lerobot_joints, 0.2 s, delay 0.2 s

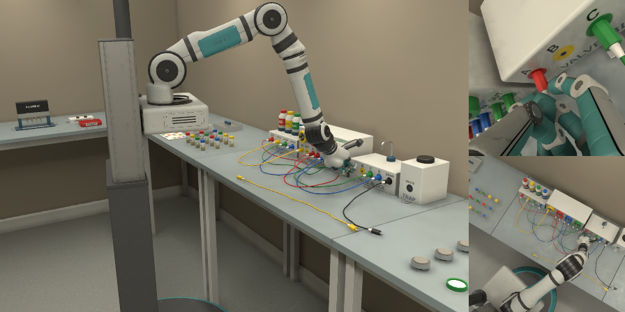R joints 10 60 102 -51 -34 -145, 706 -4 53, 66 33 -68, -71 -4 -70, 18, tips 0 30 95, 15 -5 147, -3 -8 132, 7 -11 112, -16 -5 147. Torso joints 767. Base. Camera -125 -1477 578, 25 93 -27, 96 -27 -3
{"j1.pos": 10.2, "j2.pos": 59.9, "j3.pos": 102.1, "j4.pos": -51.1, "j5.pos": -34.1, "j6.pos": -144.5, "grip.pos": 12, "thumb_x.pos": 0.0, "thumb_y.pos": 29.8, "thumb_z.pos": 94.5, "index_x.pos": 15.2, "index_y.pos": -5.1, "index_z.pos": 146.8, "middle_x.pos": -2.5, "middle_y.pos": -7.7, "middle_z.pos": 132.4, "ring_x.pos": 7.2, "ring_y.pos": -11.4, "ring_z.pos": 112.3, "little_x.pos": -15.5, "little_y.pos": -4.9, "little_z.pos": 146.8, "t1.pos": 767.0, "forward.pos": 0.0, "left.pos": 0.0, "turn_left.pos": 0.0}

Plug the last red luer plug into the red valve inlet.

{"j1.pos": 9.0, "j2.pos": 58.5, "j3.pos": 100.8, "j4.pos": -57.9, "j5.pos": -27.1, "j6.pos": -135.2, "grip.pos": 13, "thumb_x.pos": 0.0, "thumb_y.pos": 27.3, "thumb_z.pos": 98.4, "index_x.pos": 15.3, "index_y.pos": -5.2, "index_z.pos": 146.8, "middle_x.pos": -3.9, "middle_y.pos": -9.6, "middle_z.pos": 131.0, "ring_x.pos": 10.2, "ring_y.pos": -14.1, "ring_z.pos": 105.1, "little_x.pos": -15.4, "little_y.pos": -5.0, "little_z.pos": 146.9, "t1.pos": 767.0, "forward.pos": 0.1, "left.pos": 0.0, "turn_left.pos": 0.0}
